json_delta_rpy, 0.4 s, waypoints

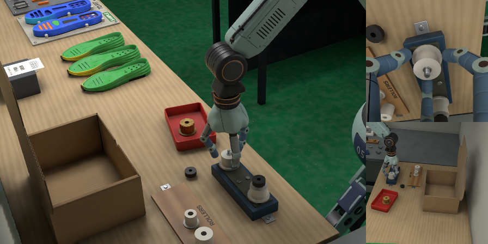R 461 -52 69, -1 0 -100, -74 67 1, 51, tips 0 -33 147, 28 16 147, -30 17 147. Camera 953 822 876, -33 -75 -57, -90 44 -7

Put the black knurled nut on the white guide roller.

{"arm": {"position": {"x": 0.4, "y": 0.0, "z": 10.9}, "grip": 0.35, "thumb": {"thumb_x": 0.0, "thumb_y": 0.4, "thumb_z": 0.0}, "index": {"index_x": 0.4, "index_y": 0.4, "index_z": -0.1}, "middle": {"middle_x": 2.0, "middle_y": -1.0, "middle_z": 0.0}}}
